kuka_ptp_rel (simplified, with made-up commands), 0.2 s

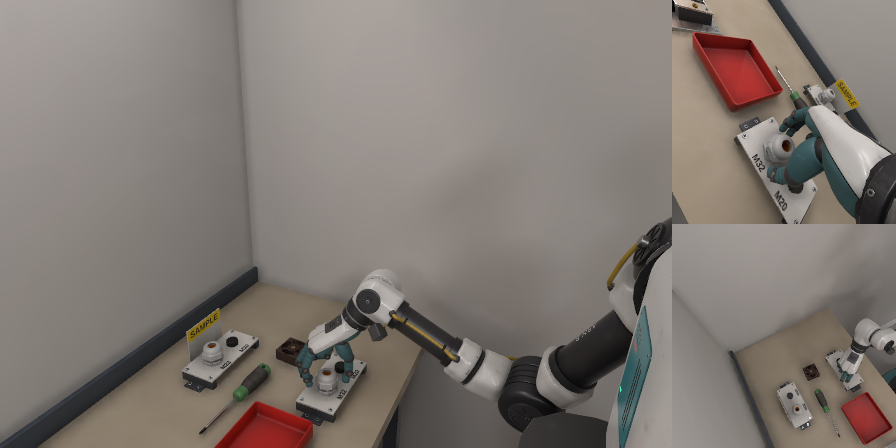R joints 19 13 96 31 -82 -28, 524 -252 54, 1 -1 -100, 85 52 0, 59, tips 15 9 124, 24 83 125, 6 83 126, -10 41 66, -22 40 59. Torso joints 430. Base. Camera 147 416 693, 44 -82 -37, -88 -48 1

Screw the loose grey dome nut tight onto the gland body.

PTP_REL {A1 6.44, A2 2.25, A3 -8.73, A4 11.82, A5 -8.56, A6 -21.19}
GRIP(59.3)
